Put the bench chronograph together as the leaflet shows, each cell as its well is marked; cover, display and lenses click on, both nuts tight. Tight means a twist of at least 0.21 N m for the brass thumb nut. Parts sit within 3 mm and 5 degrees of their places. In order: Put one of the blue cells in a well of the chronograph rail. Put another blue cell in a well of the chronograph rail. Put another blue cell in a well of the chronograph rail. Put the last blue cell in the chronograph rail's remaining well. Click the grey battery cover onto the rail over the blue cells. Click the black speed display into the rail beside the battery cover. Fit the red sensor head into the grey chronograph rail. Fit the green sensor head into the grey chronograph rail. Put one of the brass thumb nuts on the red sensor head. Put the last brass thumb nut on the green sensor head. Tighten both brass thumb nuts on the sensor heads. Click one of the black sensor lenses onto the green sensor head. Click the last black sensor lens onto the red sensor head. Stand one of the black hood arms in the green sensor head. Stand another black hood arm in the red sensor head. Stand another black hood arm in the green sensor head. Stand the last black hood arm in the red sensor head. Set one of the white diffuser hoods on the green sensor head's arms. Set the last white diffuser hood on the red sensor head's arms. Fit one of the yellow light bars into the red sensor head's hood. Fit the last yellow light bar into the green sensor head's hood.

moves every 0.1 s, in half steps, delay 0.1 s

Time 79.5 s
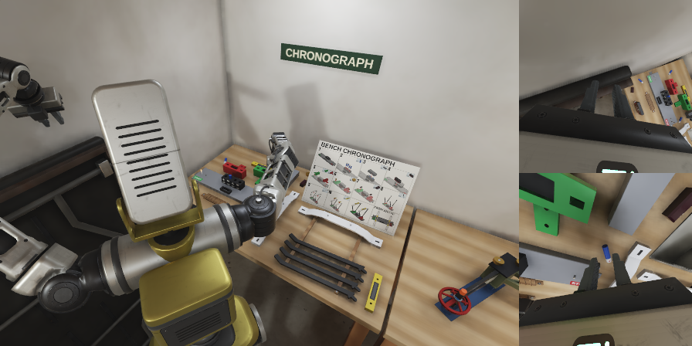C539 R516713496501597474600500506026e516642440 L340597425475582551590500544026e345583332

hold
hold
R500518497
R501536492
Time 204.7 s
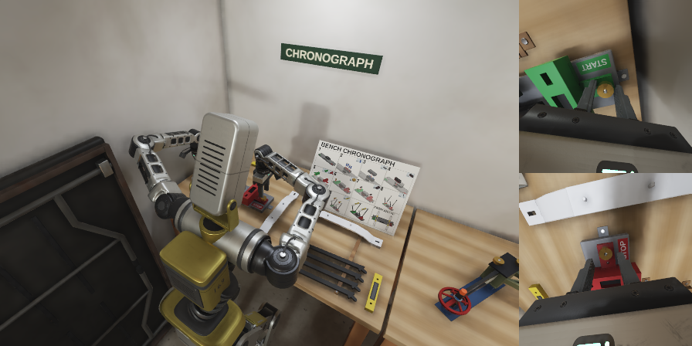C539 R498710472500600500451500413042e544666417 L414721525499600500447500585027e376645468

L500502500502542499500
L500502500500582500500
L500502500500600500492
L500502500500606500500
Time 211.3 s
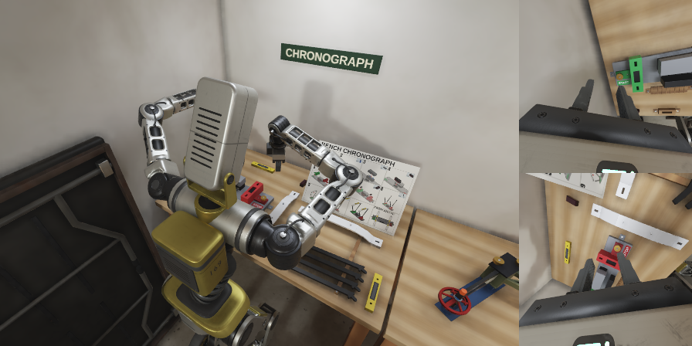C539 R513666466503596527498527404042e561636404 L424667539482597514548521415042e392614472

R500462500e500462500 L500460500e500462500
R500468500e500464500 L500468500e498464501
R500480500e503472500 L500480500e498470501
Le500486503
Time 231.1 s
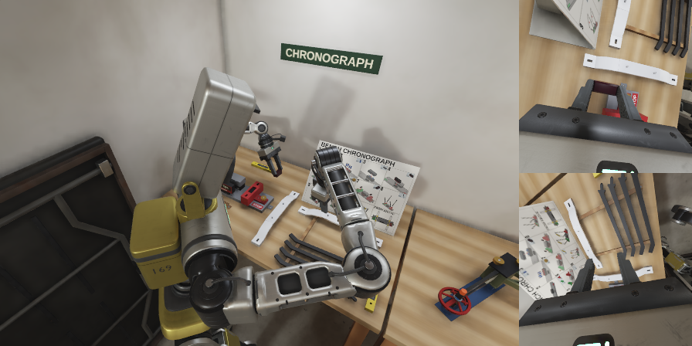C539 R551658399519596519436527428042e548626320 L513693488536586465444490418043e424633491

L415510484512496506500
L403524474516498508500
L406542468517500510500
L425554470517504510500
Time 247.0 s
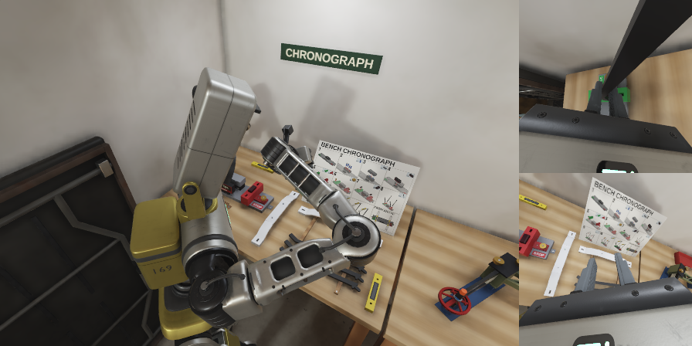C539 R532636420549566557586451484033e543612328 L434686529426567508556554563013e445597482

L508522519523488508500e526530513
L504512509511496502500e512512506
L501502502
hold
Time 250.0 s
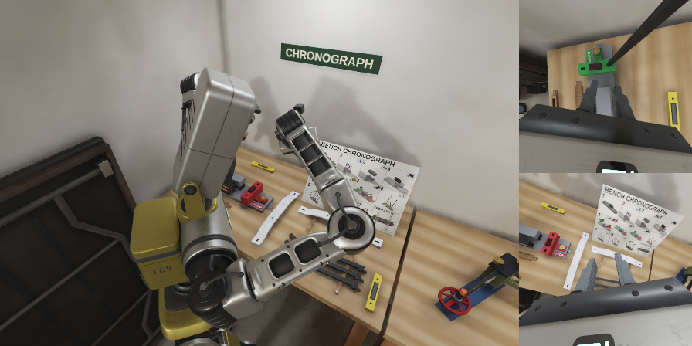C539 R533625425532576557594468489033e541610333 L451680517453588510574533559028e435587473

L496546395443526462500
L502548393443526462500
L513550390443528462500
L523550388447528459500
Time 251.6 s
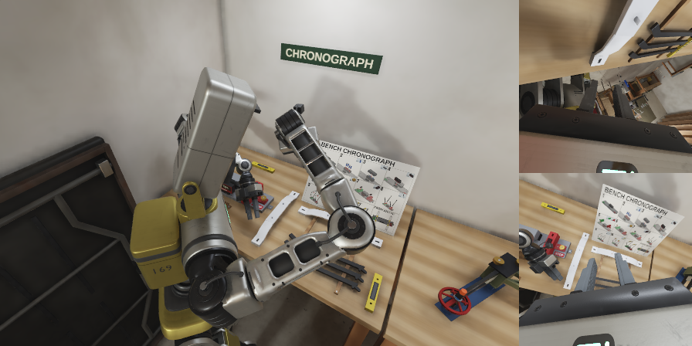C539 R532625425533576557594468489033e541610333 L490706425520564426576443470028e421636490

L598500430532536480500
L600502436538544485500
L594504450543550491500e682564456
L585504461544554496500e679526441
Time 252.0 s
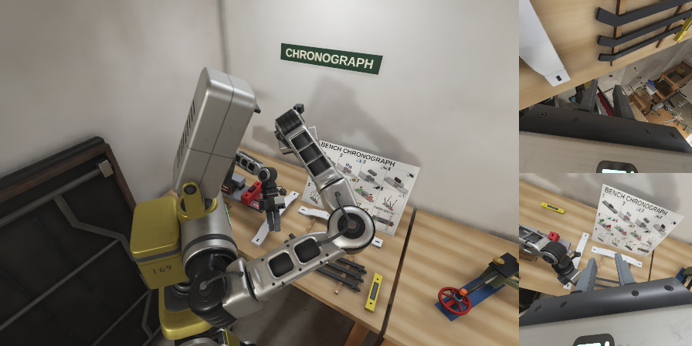C539 R532625425533576556594468489033e541610333 L511706410510577437554443438028e450659490

L576506473543558501500
L569508483541560505500
L565512491537562508500
L559516497535562512500
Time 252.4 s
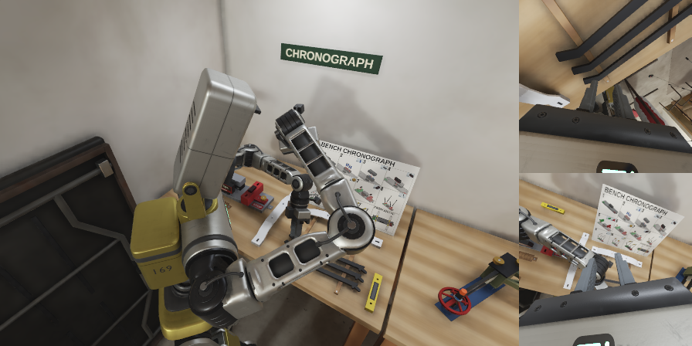C539 R532625425532576556594468489033e541610333 L529707404489593465520468407028e485661475

L557520504534562513500
L557522511531564512500
L551522513526558513500
L542518514523548511500
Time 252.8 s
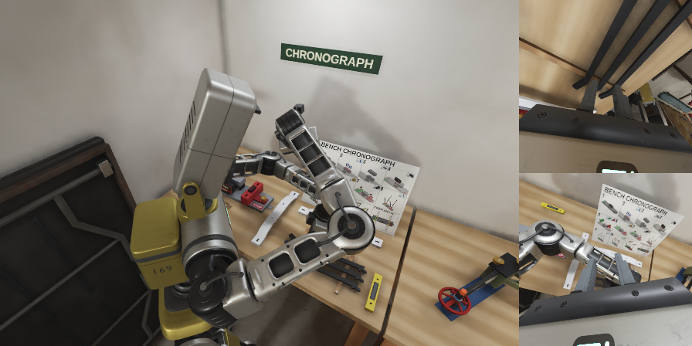C539 R532625425533576556594468489033e541610333 L542711405471596499476492403028e505656454

L529510509515532507500
L512504504505514504500
hold
hold
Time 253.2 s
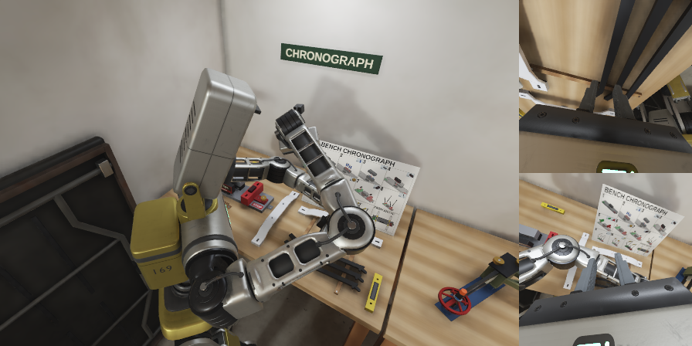C539 R532625425532576557594468489033e541610333 L548713407467593518453500412028e511654442

hold
hold
L493518505
L487536506
L484546509
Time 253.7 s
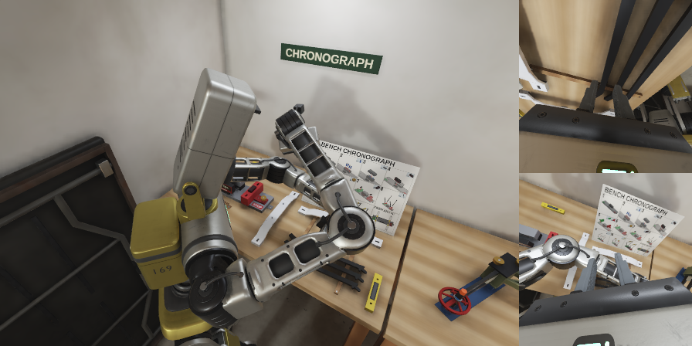C539 R532625425532576557594468489033e541610333 L548715407467593518453500412028e510655443

L484546509e493518507
L486542508e493514507
L487536506
L493520505
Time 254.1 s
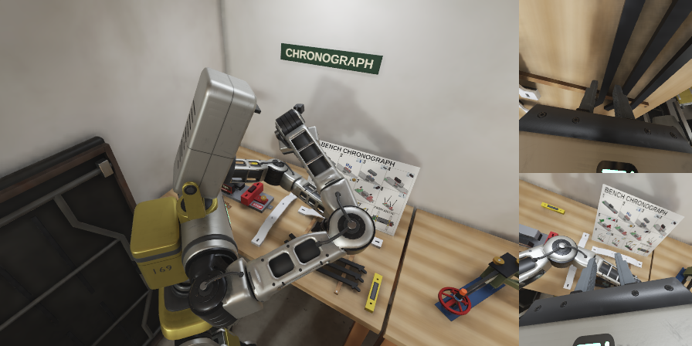C539 R532625425532576557594468489033e541610333 L544724409467593518453500412028e508659445

L497506502500502500472
hold
hold
hold
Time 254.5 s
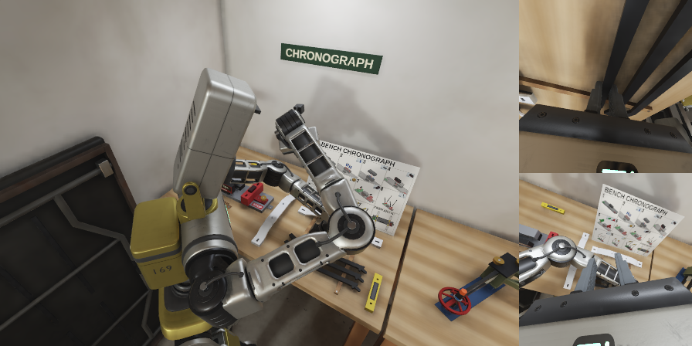C539 R532625425532576557594468489033e541610333 L543727409467593518452500412013e508660445

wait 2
L500470500
L500440503499498496500
L496424512490492480500
L491422529482486464500
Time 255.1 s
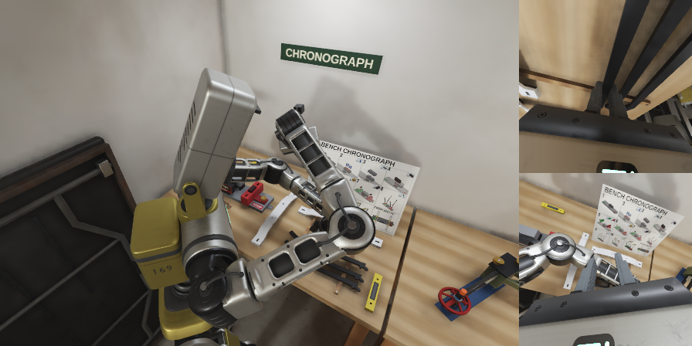C539 R533625425532576557594468489033e541610333 L543721409468593518452500412013e508658448

L498430548477476450500
L510442562475468444500
L521450574475464444500
L527454586478462445500e389490586
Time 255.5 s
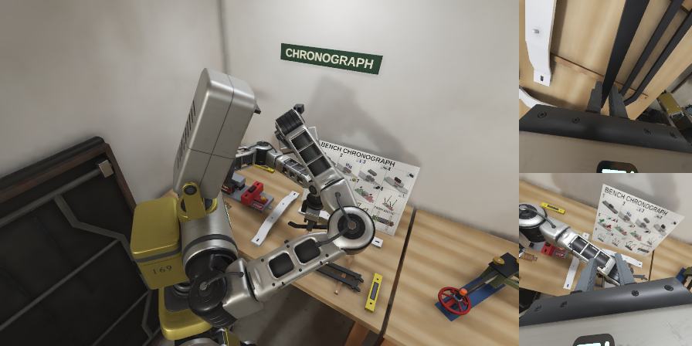C539 R532625425532576557594468489033e541610333 L543706419501600500468500405013e493653471

L529454600479460443500e380486576
L525450610483462441500
L516446616485466442500
L506442619489472444500
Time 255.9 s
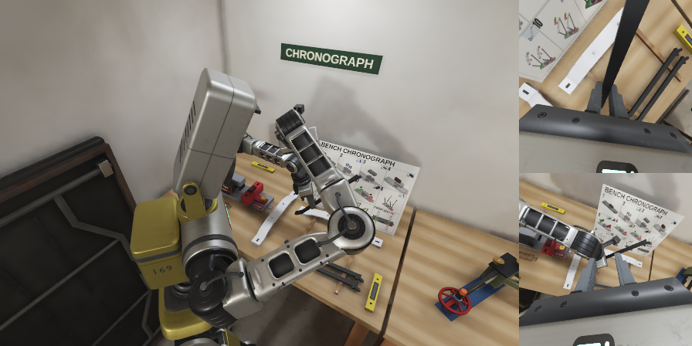C539 R532625425532576557594468489033e541610333 L549695440544589491495493400013e467650488

L492440616492478444500
L478438614495482445500
L465438609496490446500
L454442597500498451500
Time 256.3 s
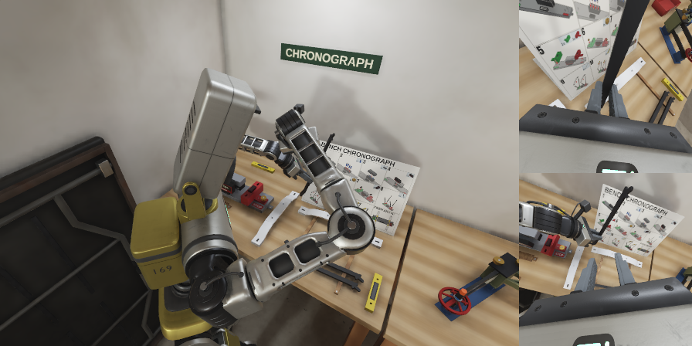C539 R532625425532576557594468489033e541610333 L548682465578562497509485402013e438644493

L456460566502504464500
L467478536500506480500
L473486524500506486500
L472488523501506487500
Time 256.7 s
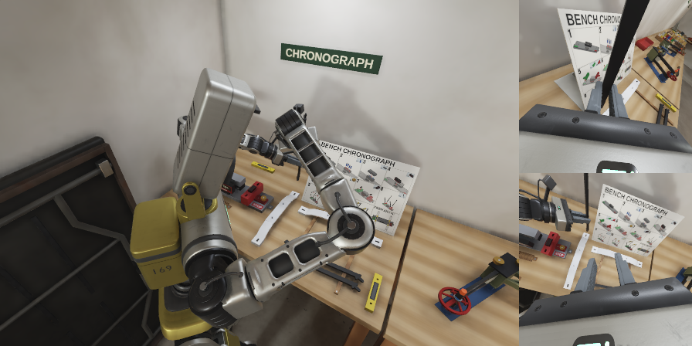C539 R532625425532576557594468489033e541610333 L539673480592540496503483401013e419634489

L472488523501506487500
L473486521501506487500e487452489
L457488526501512487500e488436484
L424494532500524486500e487428478
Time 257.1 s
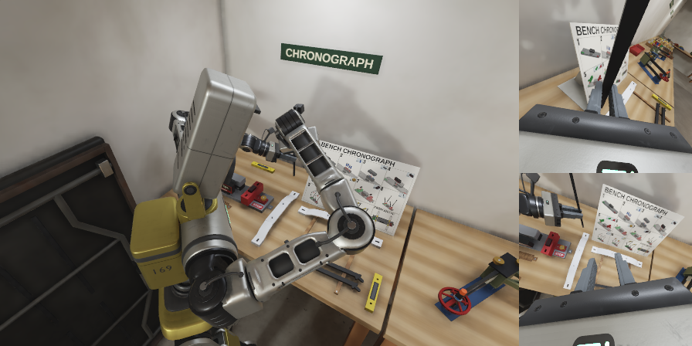C539 R532625425532576557594468489033e541610333 L532671485595530492497483401013e414626487

L398504529495536489500e491434477
L385522521490544503500e508452487
L387544514483548514500
L402564514474550529500
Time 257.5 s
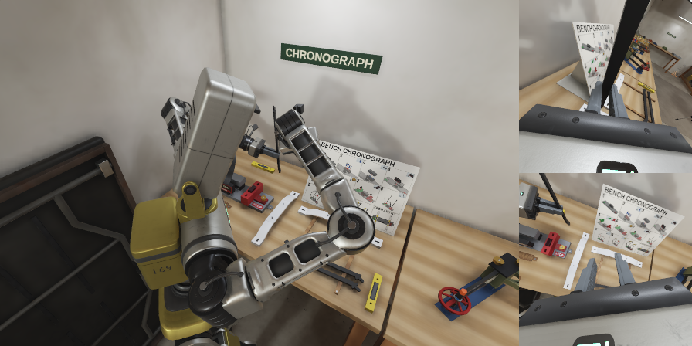C539 R532625425532576557594468489033e541610333 L512672491592524469473481406013e413612483

L427574515473544534500
L459568512478530528500
L486550508486516518500
L497526502
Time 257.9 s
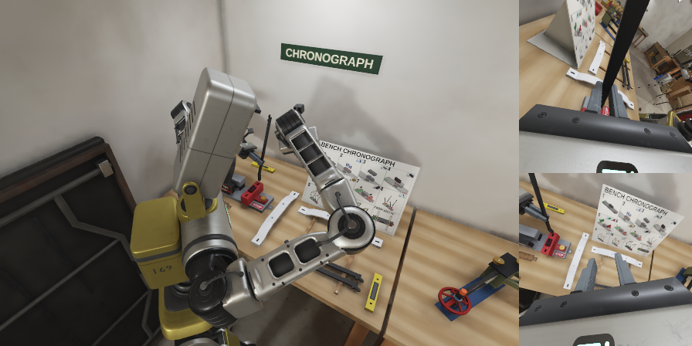C539 R532625425532576557594468489033e541610332 L496686494571533438453458423013e420620488

L500508500498502501500
hold
L503498500
L503500500
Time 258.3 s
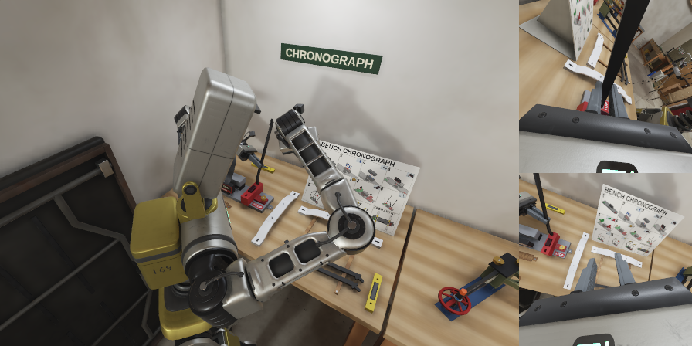C539 R532625425532576557594468489033e541610333 L496689495568534435452454426013e421624489

L500502500
L500506500
L500508500
L500514500
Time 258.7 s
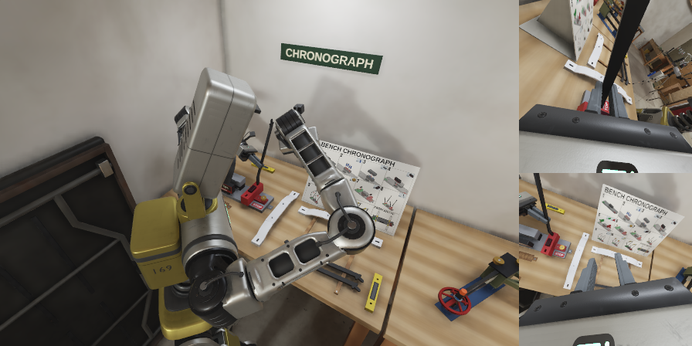C539 R532625425532576557594468489033e541610333 L496689495568533435452454426013e421625489

L498526501
L500534500
L500536500
L501530502500498500500
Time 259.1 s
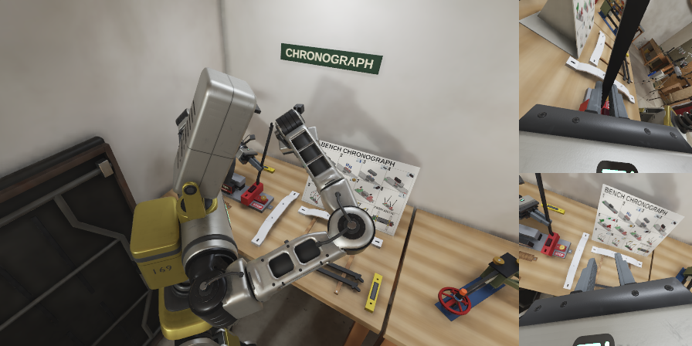C539 R532625425532576557594468489033e541610333 L496694495568533435451454426013e422629490

hold
L500504500
hold
hold
L500502500502500499515
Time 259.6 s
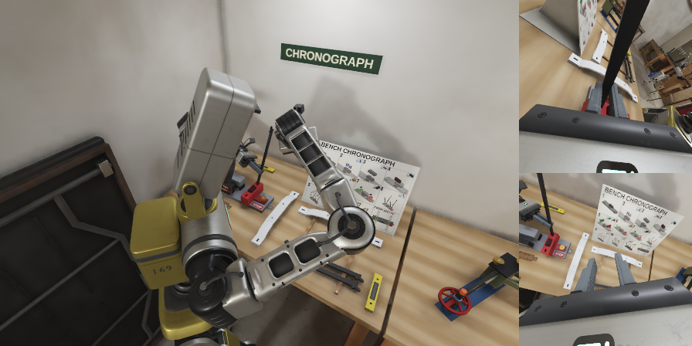C539 R532625425532576557594468489033e541610333 L496698495569533435452454426013e422632490

hold
hold
hold
L495496506
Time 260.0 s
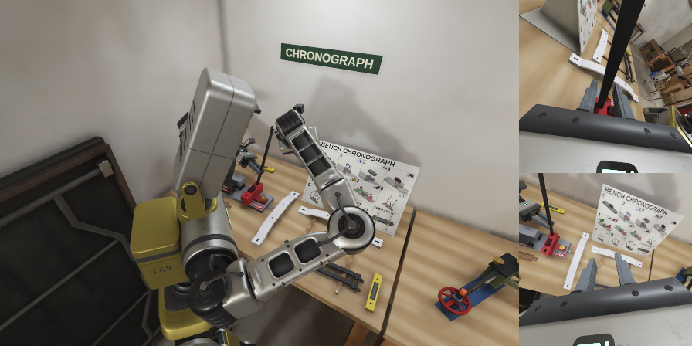C539 R532625425532576557594468489033e541610333 L496698495569533435452454425028e422632490

L478488521
L470478534499500496500
L484468533499502481500
L511454529498504467500
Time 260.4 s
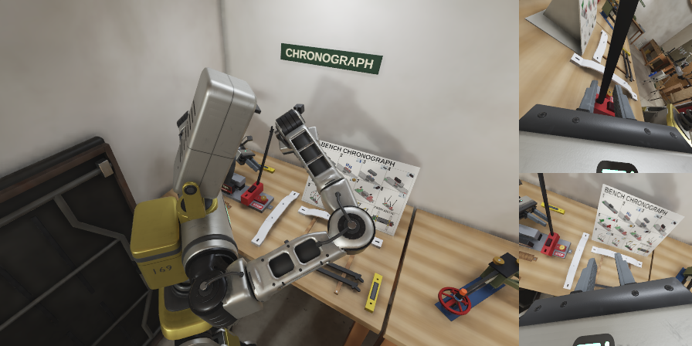C539 R532625425532576557594468489033e541610333 L492696499569532435451455425028e422631490

L546434526498506460500
L559418531502506469500
L541412544512508504500
L512408548522508534500
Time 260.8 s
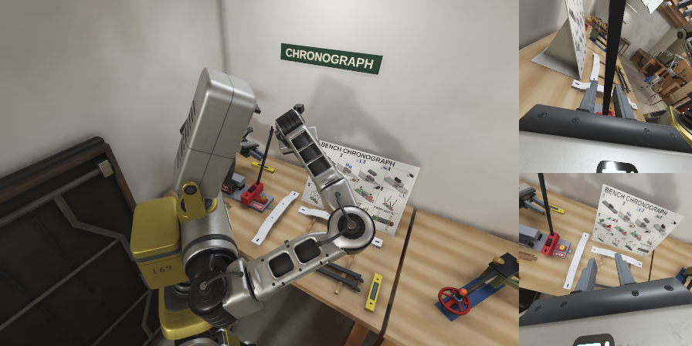C539 R532625425532576557594468489033e541610333 L499682505572515433439468427028e424638491

L489400533528504549500
L479398508530502545500
L482396478529500531500e467426484
L491398457527500517500e459420473
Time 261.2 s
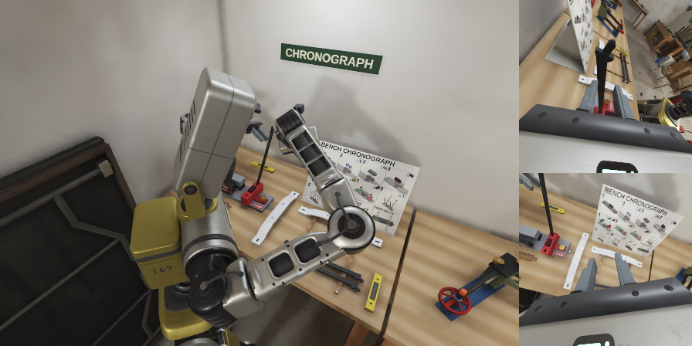C539 R532625425532576557594468489033e541610333 L499661512560547435445466424028e422631490

L499400440523498505500e453422465
L505404430520498498500
L508408425519496492500
L514412419518496487500
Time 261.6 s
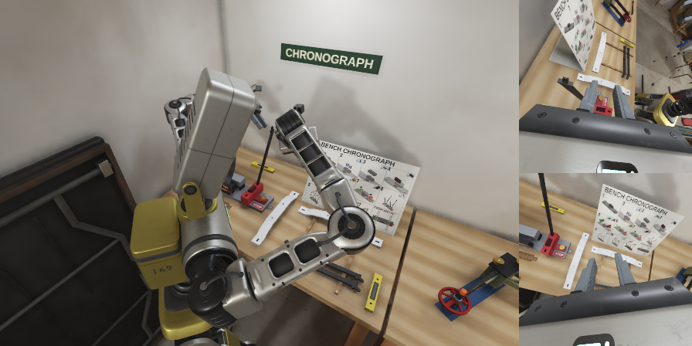C539 R532625425532576557594468489033e541610333 L498639500557562447448477417028e412614483

L515414414517496486500
L518420411515494487500
L520426407514494485500
L524432402512494486500
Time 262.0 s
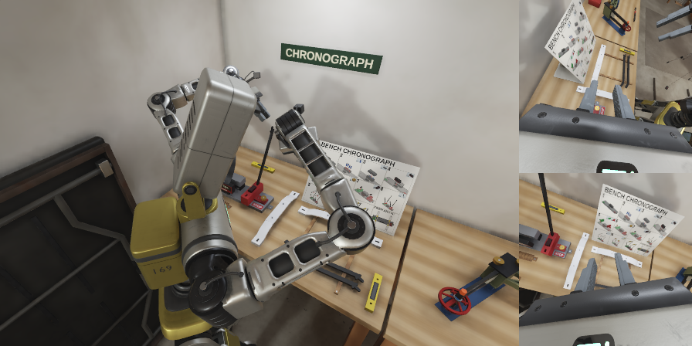C539 R532625425532576557594468489033e541610333 L501621482565563458451493413028e403604473

L526442395510492490500e484466460
L529456393508492494500
L534474392506492498500
L534488400502494503500e516456471
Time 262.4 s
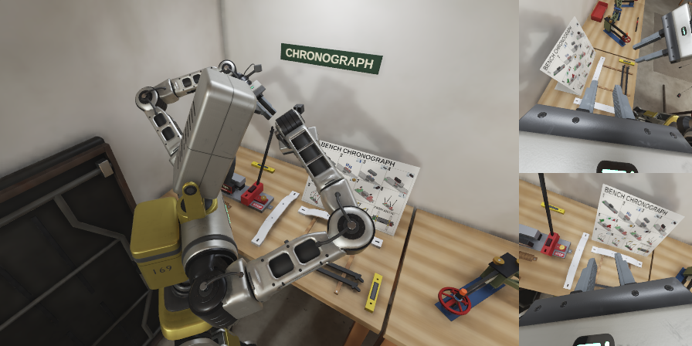C539 R532625425532576556594468489033e541610333 L507608459572562468456504410028e400595464

L530500422497496507500e523468488
L521504451495496506500e521476492
L511502477
hold
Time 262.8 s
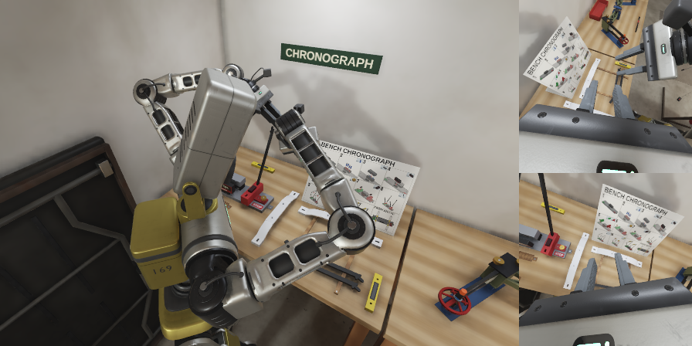C539 R533625425532576556594468489033e541610333 L513608442570565471460503409028e404587458

hold
hold
hold
hold
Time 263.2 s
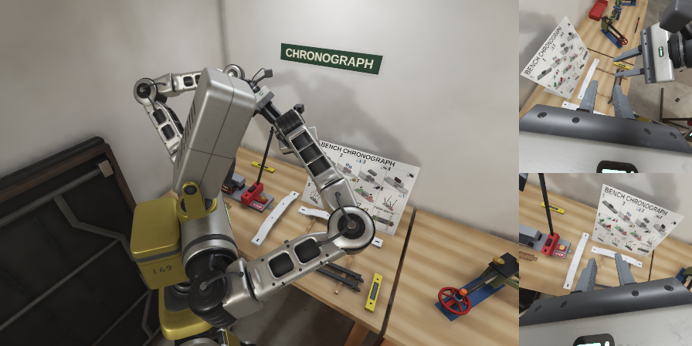C539 R532625425532576557594468489033e541610333 L514607441570565471460502409028e404587458

B500500505
B500500514
B500500525
R498500501 B500500536
L498502501 B499500547
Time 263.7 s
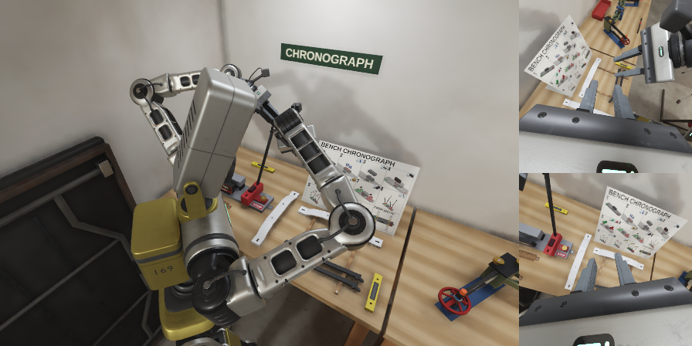C539 R530625429530576558594468493033e542610336 L510607444571565473463502407028e400587457

R498500501 B499500556
R497500502 L498500501 B499500563
B500500569
B500500574
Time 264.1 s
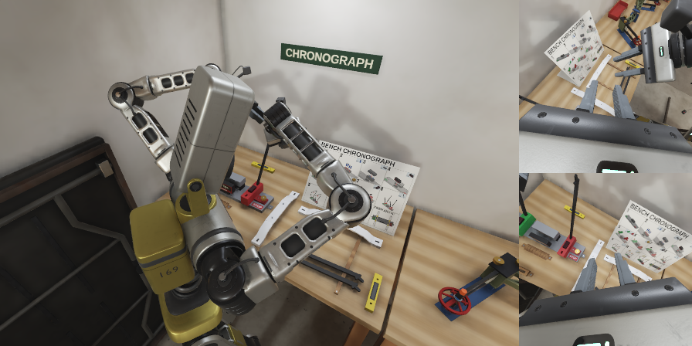C539 R517625441520576562594468508033e544610352 L496608453575565485479502402028e385587448

B499500577
B499500578
L497500500 B499500577
B500500575
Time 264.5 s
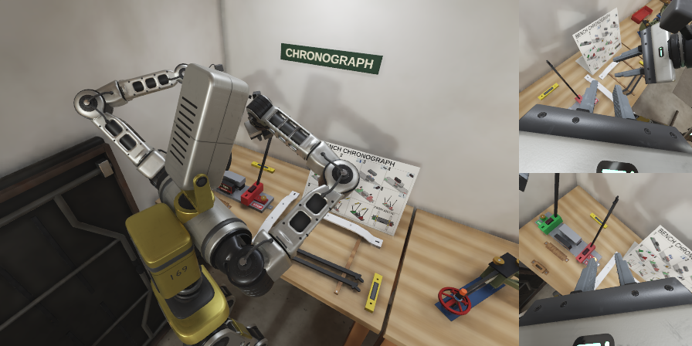C539 R497625456506576565590468530033e543610375 L473608462576565503502502400028e367587431

B500500571
B499500565
B499500557
L502498499 B499500549
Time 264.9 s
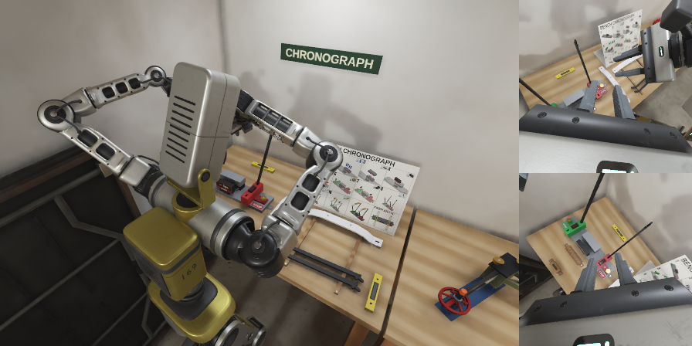C539 R475625465492576565581468549033e538610396 L451608466574565519523502403028e353587413

B500500539
R503500500 L503500500 B500500529
B500500517
B499500508
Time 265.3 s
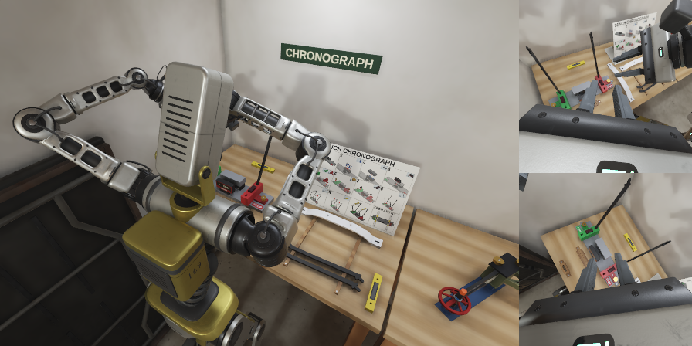C539 R462625467484576563575468558033e533610407 L438607465571565528535502406028e348587401

R502500499 B496500511
L502500499 B490499525
L499500498 B483499542
R495498496 L495500496 B478499556
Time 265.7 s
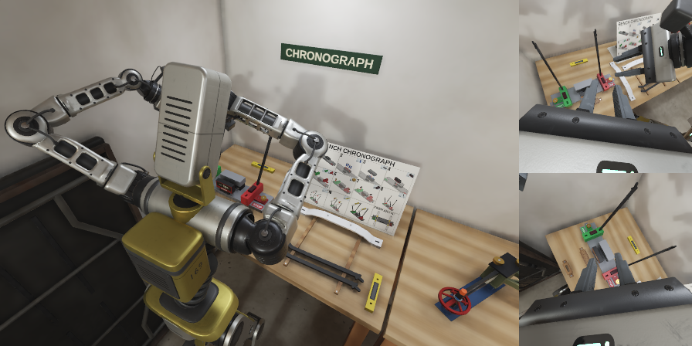C539 R457625466480576562572468562033e530610409 L433608463569565531540502408028e345587394

B475499564
B474499566
R500500500 B475499563
B479498555
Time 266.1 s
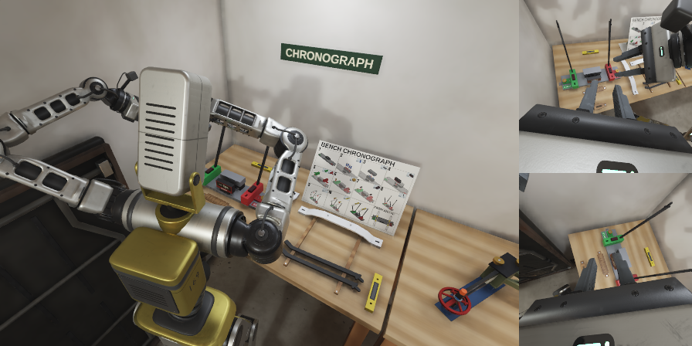C539 R433625457470576558559468574033e516610414 L410608449563565544556502417028e337587366

B484499543
R504500502 B490500527
L502500503 B496500511
R502500503 L502500503
